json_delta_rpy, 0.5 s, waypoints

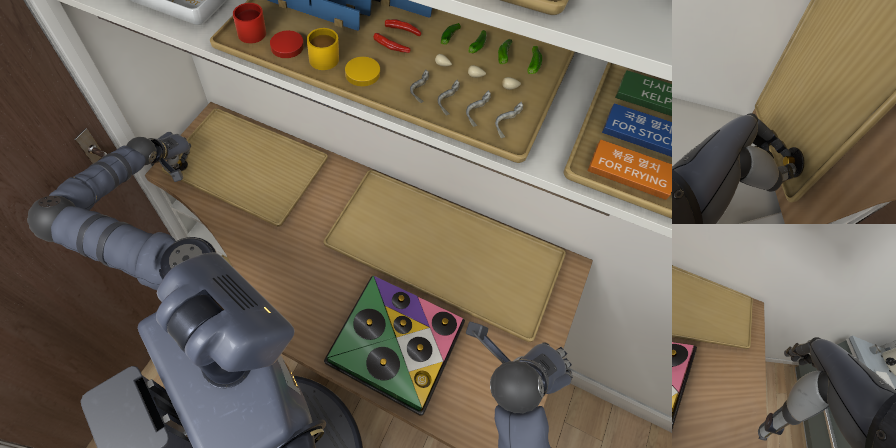R 491 -260 1077, 0 0 -100, 100 0 0, 96, tips 15 -12 123, 21 106 124, 4 106 125, -13 107 122, -28 104 102. L 183 762 852, -11 30 -95, -94 -34 0, 2, tips 15 -34 124, 16 -58 126, 7 -43 67, -9 -40 59, -21 -40 54. Base. Camera 91 -295 2043, 26 44 -86, 84 -55 -3

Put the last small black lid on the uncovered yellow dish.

{"right": {"position": {"x": -0.1, "y": 0.2, "z": 0.0}, "thumb": {"thumb_x": 0.0, "thumb_y": 0.1, "thumb_z": 0.0}}, "left": {"position": {"x": 24.7, "y": -28.6, "z": 51.0}, "rotation": {"roll": 0.0, "pitch": 0.1, "yaw": -9.8}, "grip": 0.00, "thumb": {"thumb_x": 1.1, "thumb_y": -6.0, "thumb_z": -1.0}, "index": {"index_x": 1.1, "index_y": 5.9, "index_z": -2.0}, "middle": {"middle_x": 0.1, "middle_y": -1.1, "middle_z": -2.2}, "ring": {"ring_x": -0.6, "ring_y": -2.8, "ring_z": -1.3}, "little": {"little_x": -0.4, "little_y": -1.9, "little_z": -1.3}}}
